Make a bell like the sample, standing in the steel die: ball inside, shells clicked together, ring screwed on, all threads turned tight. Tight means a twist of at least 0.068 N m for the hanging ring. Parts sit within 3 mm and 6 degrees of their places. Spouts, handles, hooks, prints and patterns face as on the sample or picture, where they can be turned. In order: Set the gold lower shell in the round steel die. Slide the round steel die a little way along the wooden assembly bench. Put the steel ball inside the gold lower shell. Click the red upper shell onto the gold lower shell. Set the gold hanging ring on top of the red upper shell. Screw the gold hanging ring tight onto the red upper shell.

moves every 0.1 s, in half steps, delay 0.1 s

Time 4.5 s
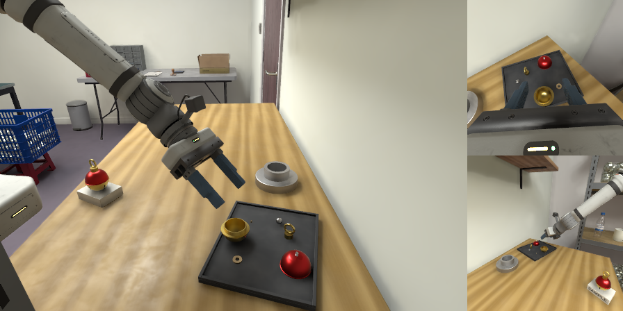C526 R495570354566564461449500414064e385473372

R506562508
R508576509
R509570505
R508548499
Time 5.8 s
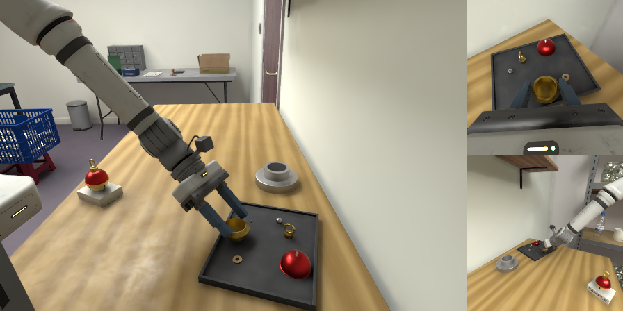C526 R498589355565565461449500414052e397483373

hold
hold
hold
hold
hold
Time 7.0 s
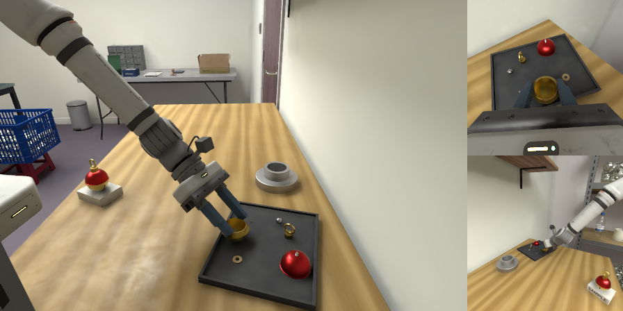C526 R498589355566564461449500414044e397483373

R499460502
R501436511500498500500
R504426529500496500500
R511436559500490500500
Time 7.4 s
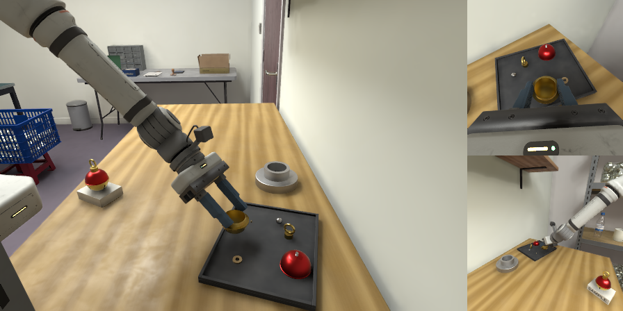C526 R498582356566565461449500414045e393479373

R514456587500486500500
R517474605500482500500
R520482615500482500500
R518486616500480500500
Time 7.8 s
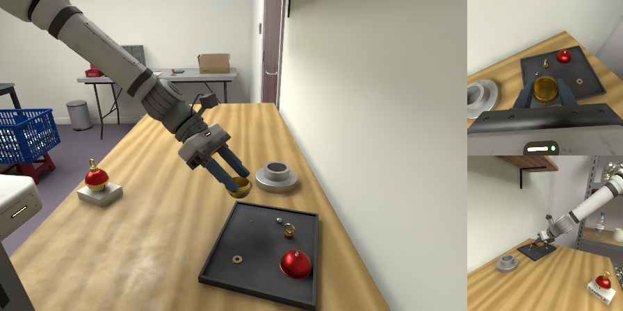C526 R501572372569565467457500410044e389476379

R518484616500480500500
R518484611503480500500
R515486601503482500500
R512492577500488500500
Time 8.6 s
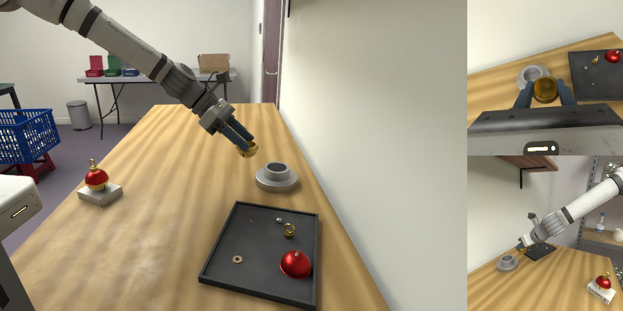C526 R506568407574565482476500403044e389480391

hold
hold
R515502504
R532504511
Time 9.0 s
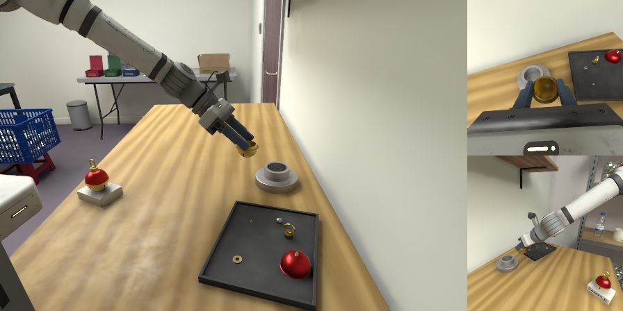C526 R506567407574565482476500403044e389480391

R559510523
R575512528
R572524528
R556536520
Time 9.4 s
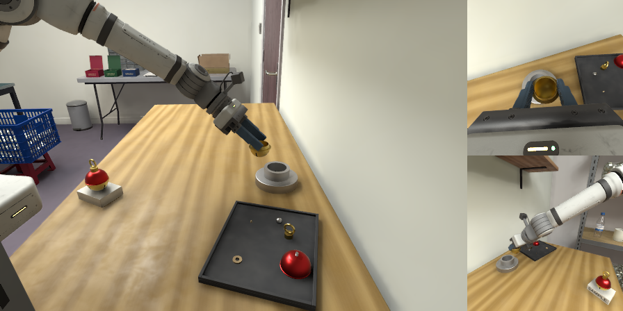C526 R517569411574565481476500403044e397487394

R531538510
R512532505
R502522501
R498518499
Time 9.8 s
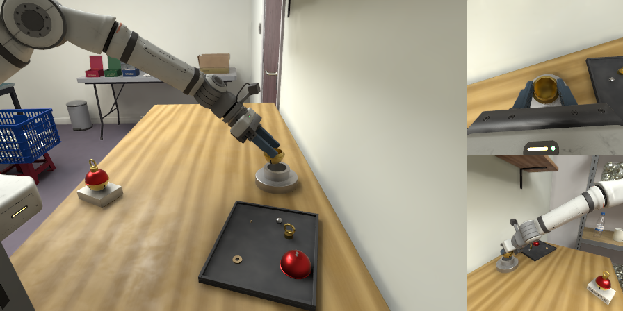C526 R525576414574565482476500403044e403496396

hold
hold
hold
hold
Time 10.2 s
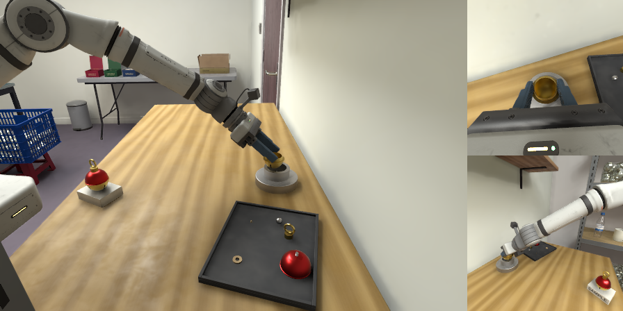C526 R525579414574565482476500403044e404497396

hold
R499502502
hold
R500504500
R500504500
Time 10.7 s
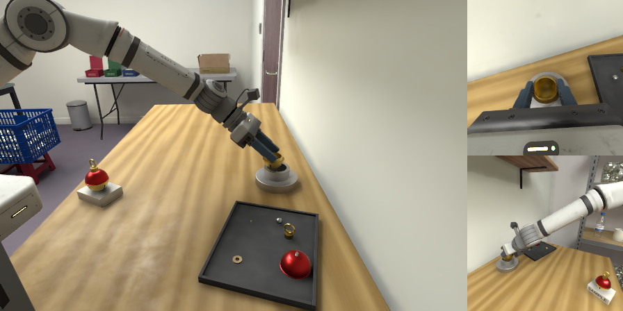C526 R525579414574565482476500403044e404498396

R500506500
hold
R500504500
R498504499
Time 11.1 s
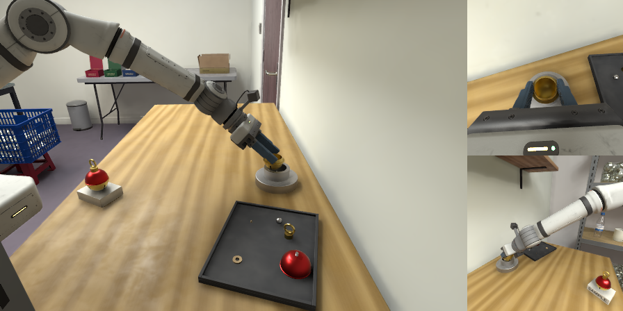C526 R525580414574565482476500403044e404498396

R500500500
hold
R499498502
hold
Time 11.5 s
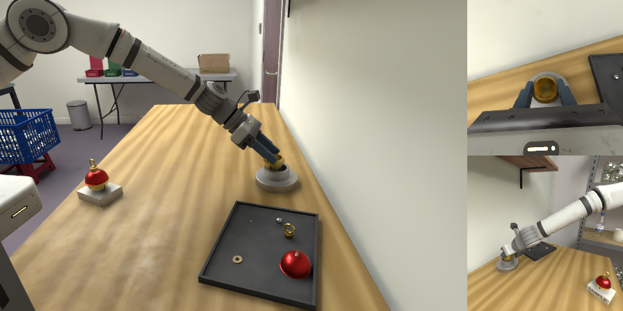C526 R525580414574565482476500403044e405498396

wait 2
R505508497
R512516492
R511522493
R505522497
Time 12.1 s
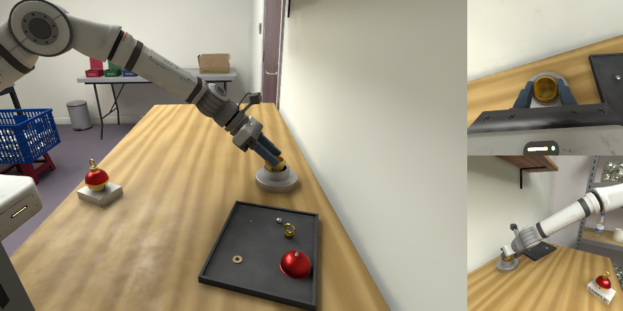C526 R527582413574565482476500403044e406500396

R502516501
R500512500
R500508500
R498506499
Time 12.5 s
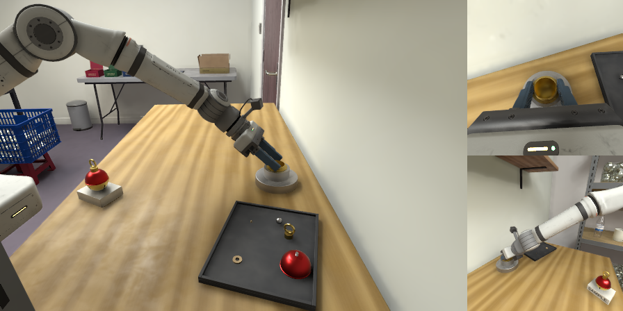C526 R527585413574564482476500403044e407502396

hold
hold
R498502499500500500537
R500500500500500500540
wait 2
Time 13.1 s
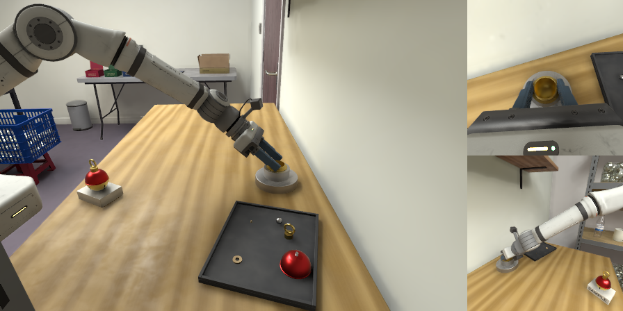C526 R527585413574564482476500403049e407502396

hold
R498498499
hold
R500500500
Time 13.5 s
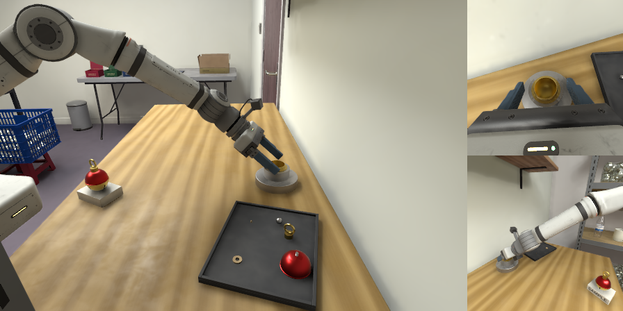C526 R527585413574564482476500403084e407502396

R503510500
R507522498
R511526496
R511522496
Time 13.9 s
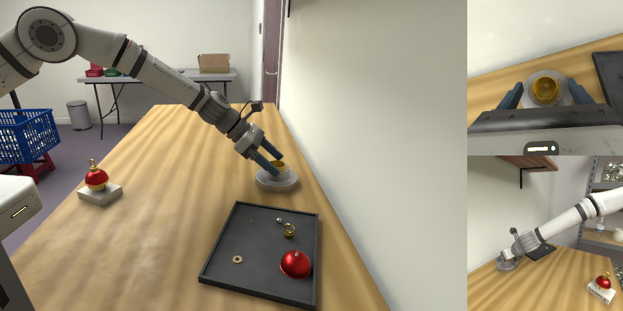C526 R527587413574564482476500403084e408503397

R505514497
hold
hold
R499498502500500500473
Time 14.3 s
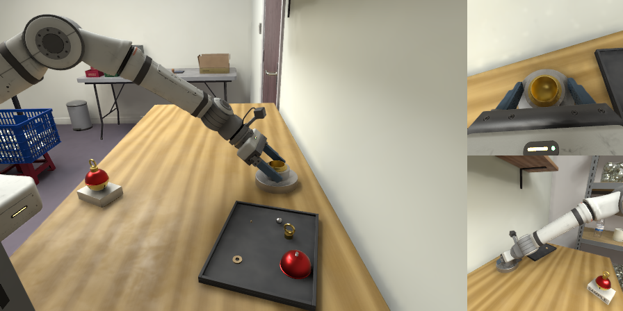C526 R529591412574564482476500403084e409506397

hold
hold
hold
hold
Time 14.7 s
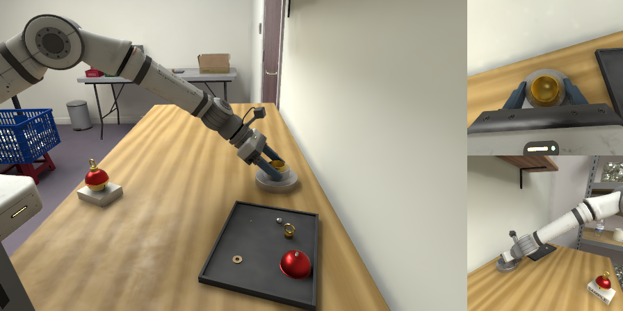C526 R529590412574564482476500403069e409506397

hold
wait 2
R488500495
R475498492
R456498487
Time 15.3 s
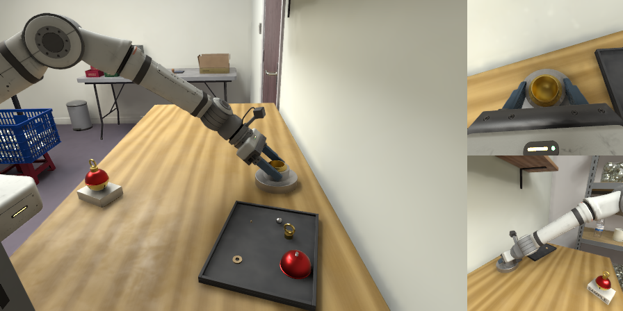C526 R528590412575564482476500403069e409505397

R442498483
R431498480
R432496482
R429496483
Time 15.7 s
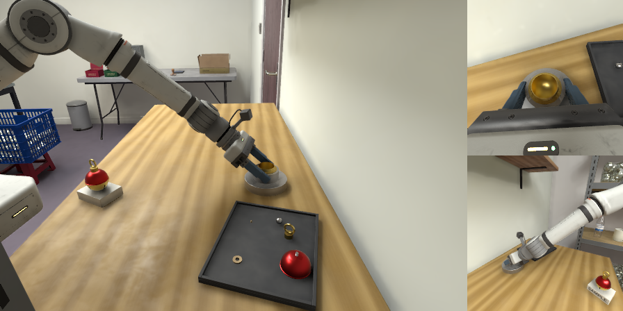C526 R519591410575563482477501403069e405499395

R433494484
R446494487
R462492492
R478492495
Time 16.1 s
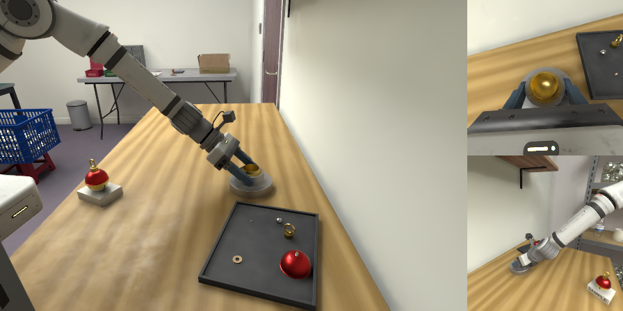C526 R509591407575564482477500403069e400492394

hold
hold
hold
R497496500500500500515
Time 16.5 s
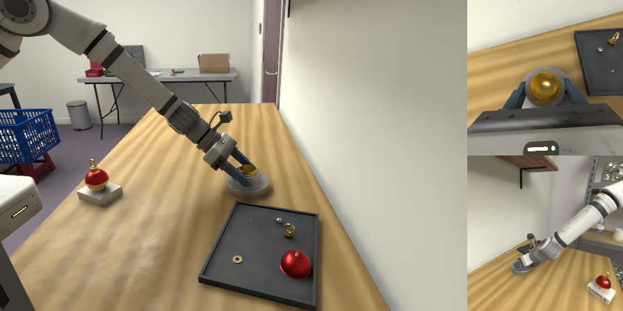C526 R508591407574565482477500403068e399490394

R500498500
R501500498
R501500498
R500486500
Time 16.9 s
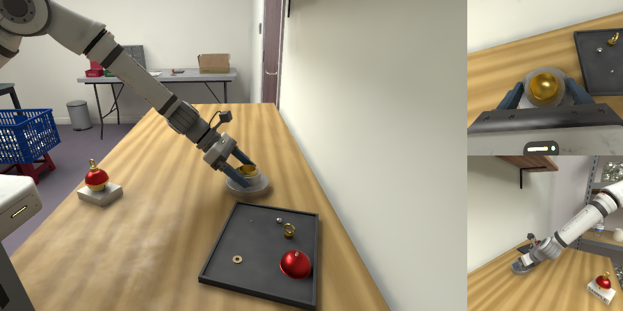C526 R508591407574565482476500403084e399490394

R498466499
R500442497500502500500
R503430487
R509440461500506500500
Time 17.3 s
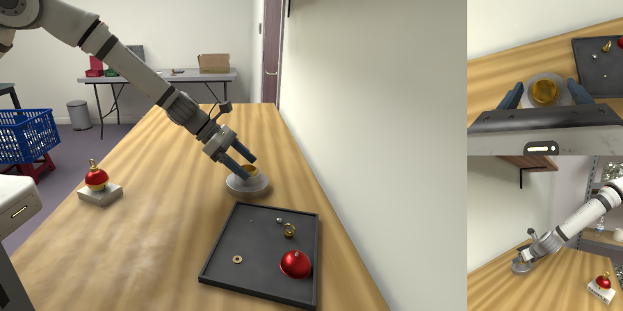C526 R508583406574565481476500403084e397487393

R515462432500510500460
R521488408500514500460
R523506400500516497460
R525516397500518497460
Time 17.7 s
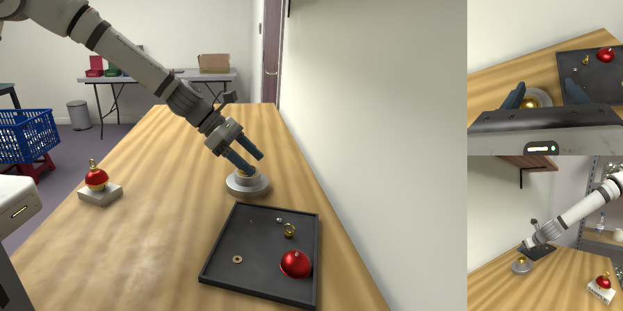C526 R511576392572565476469500405071e395484387

R526518399498516499461
R525526409498514499500
R524534424498512499500
R519536451
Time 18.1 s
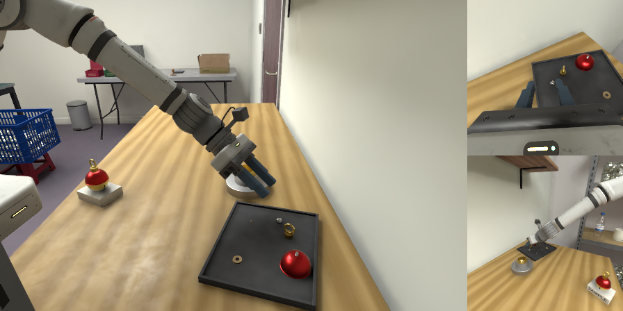C526 R516581372570564468458500409035e400488380

R515530476500504500500
R506514492
hold
hold
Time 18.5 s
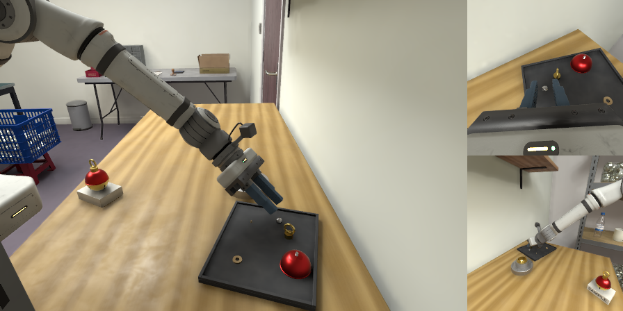C526 R519586367569564466456500410028e405492378

hold
R499500502
hold
R502506501
R507518501
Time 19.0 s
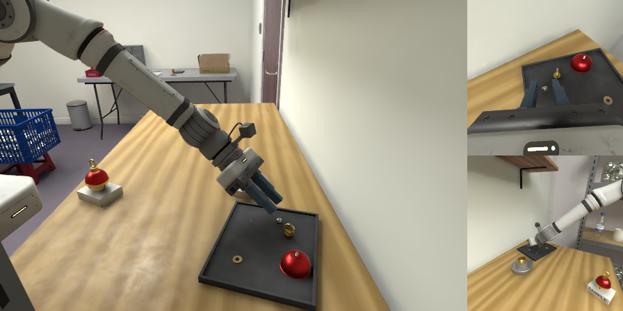C526 R519586367569564466456500410028e405492378

R513530500
R514536496
R511530496
R507522498
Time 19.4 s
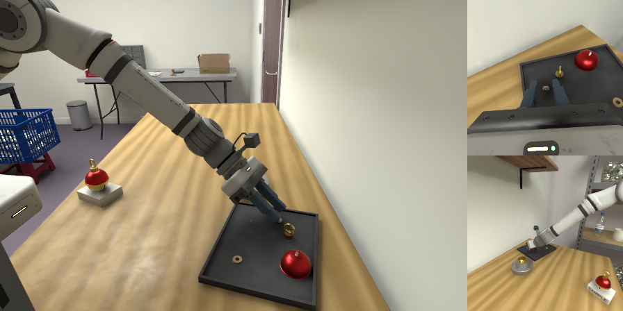C526 R521593367569564466456500410028e408496378

R504512498
hold
hold
hold
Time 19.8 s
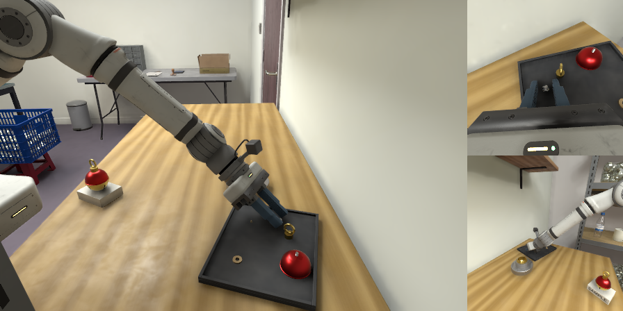C526 R522595366569564466456500410028e410499378

R500500500500500500482
hold
hold
hold
hold
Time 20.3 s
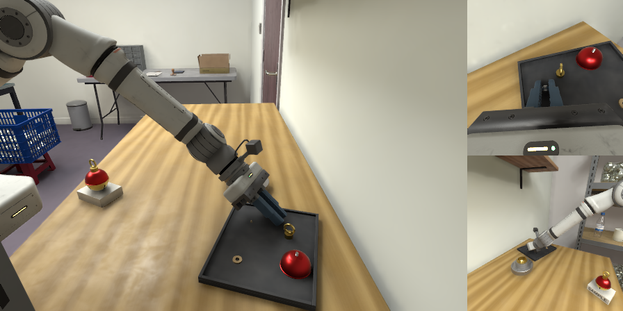C526 R522595366569564466456500410012e410499378

hold
R500498500500500500497
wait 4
R499484502
R499466502
R495442509500498500500
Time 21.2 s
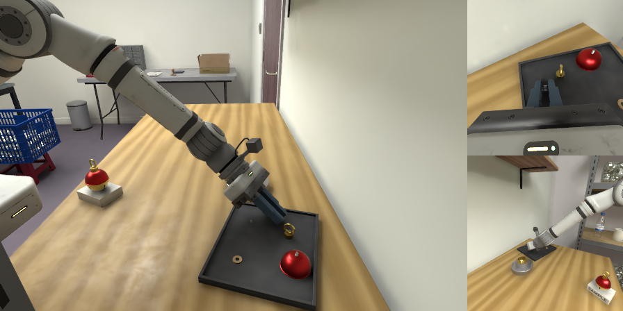C526 R522593366569564466456500410012e409498378

R492432519500496500500
R483438546500494500500
R475454568500490500500
R467470587500488500500
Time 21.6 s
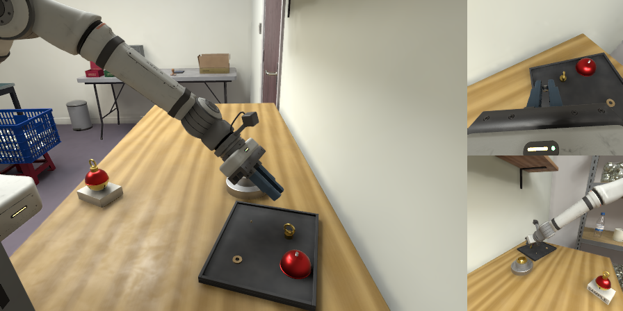C526 R520581373570564468459500409012e404491379

R465480596500486500500
R461486600500486503500
R463490599500486503500
R466496591500486500500
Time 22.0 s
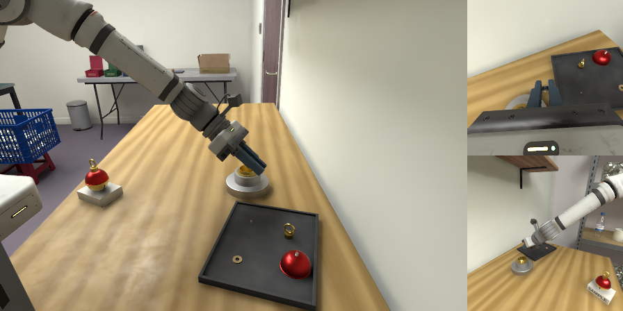C526 R512577392573564475468500405012e397486386

R470506581500488500500
R481516554502492501500
R490522528
R496518507500498500500
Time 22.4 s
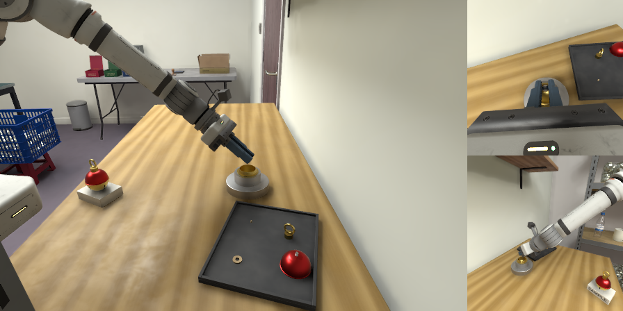C526 R507578406574564481475500403012e394484392

hold
hold
hold
hold
hold
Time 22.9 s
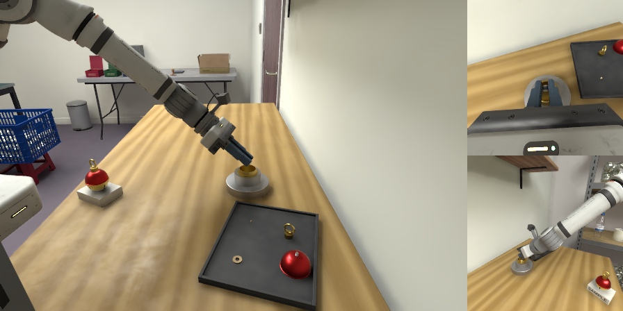C526 R507580407574564481475500403012e395485393

R501510498
R503522500
R503526500
R500520500500500500505
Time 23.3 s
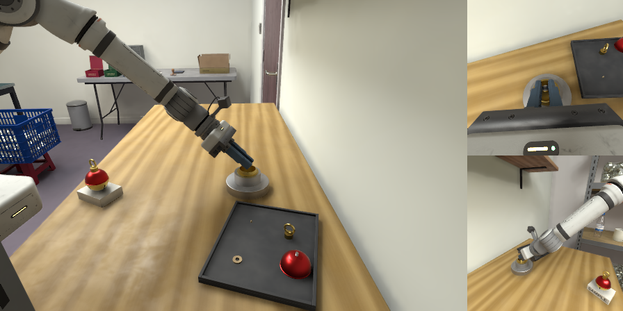C526 R507583407574564481475500403012e396486393

hold
hold
R500500500
hold
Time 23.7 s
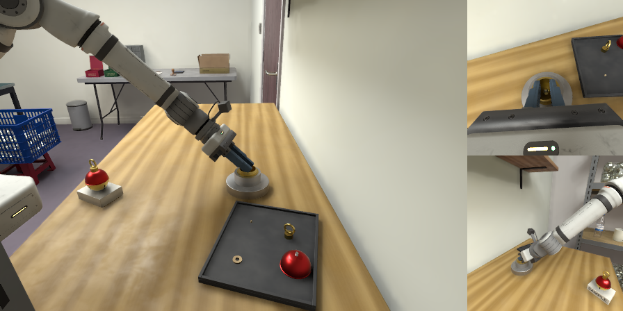C526 R507585407574564481475500403017e397487394

hold
hold
R500482500
R500464497
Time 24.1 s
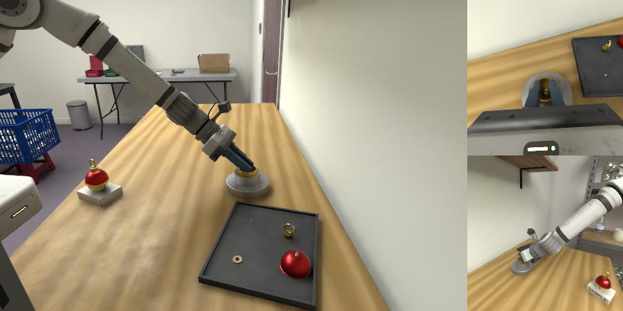C526 R507585407574564481475500403017e397487394

R501444486500502500500
R504442467500506500500
R514460436500510500500
R518488409500514500540
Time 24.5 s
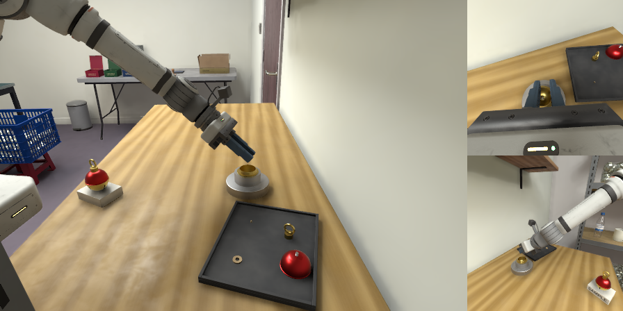C526 R508574403574564479473500404017e393483391

R521508393500516500540
R519512392501516498540
R518512390501516498540
R521510390498516499533
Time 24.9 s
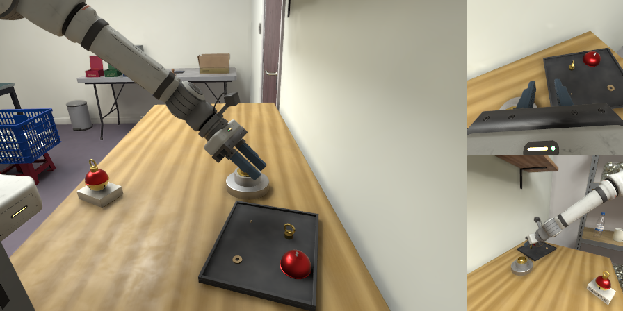C526 R512575381571564472463501407040e396483383

R521512390498518499500
R519512392498518499500
R519512392500516500500
R520514394500516500500
